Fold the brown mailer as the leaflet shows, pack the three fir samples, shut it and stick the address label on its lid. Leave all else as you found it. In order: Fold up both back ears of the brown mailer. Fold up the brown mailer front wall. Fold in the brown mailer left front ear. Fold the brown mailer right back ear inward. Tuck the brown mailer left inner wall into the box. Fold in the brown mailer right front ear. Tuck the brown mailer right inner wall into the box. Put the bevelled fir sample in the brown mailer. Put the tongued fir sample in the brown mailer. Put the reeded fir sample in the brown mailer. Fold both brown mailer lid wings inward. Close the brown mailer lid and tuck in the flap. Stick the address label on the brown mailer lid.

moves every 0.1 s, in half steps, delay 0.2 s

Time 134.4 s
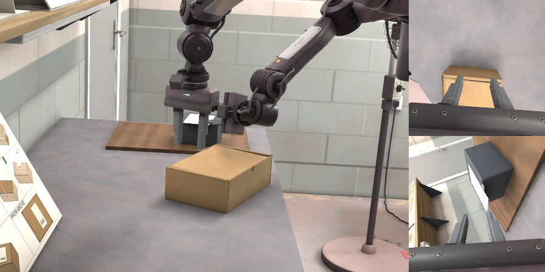C515 R509606706441524577495594467030e594529695 L498599600499600500411499545046e529499538

R475520538e485512467
R479510532 L504498501
R485506524
R494502513
hold
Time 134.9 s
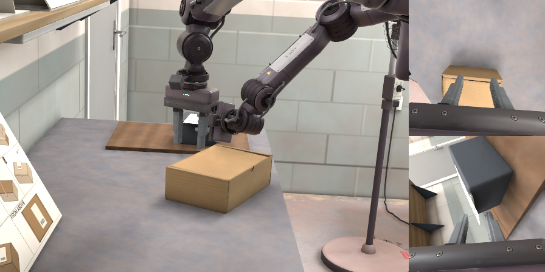C515 R501614715440524576495594466030e590532687 L498599600499600500411499545046e529499538

hold
R504498501501500502470
hold
R504498501500500500500
hold
hold
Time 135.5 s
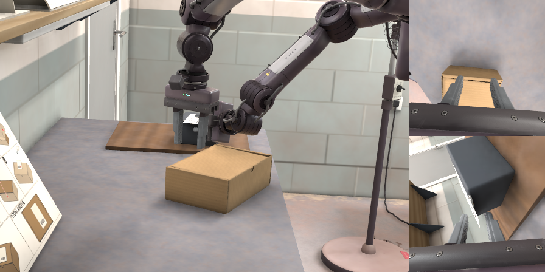C515 R501615716440524576494594466030e590533687 L498599600499600500411499545046e529499538

hold
R504514499
R503498497
R507476496
R509446490
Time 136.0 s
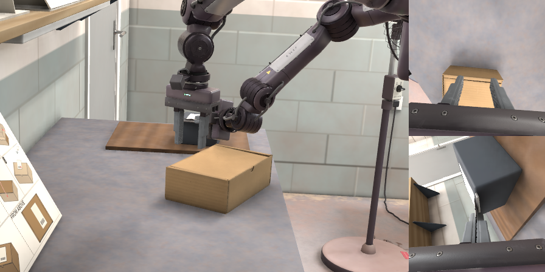C515 R501612717440522577494595468000e590533687 L499599599499600500411499545046e529499538

R514426485
R515422487
R511434490e507468521
R505462496
R503486501
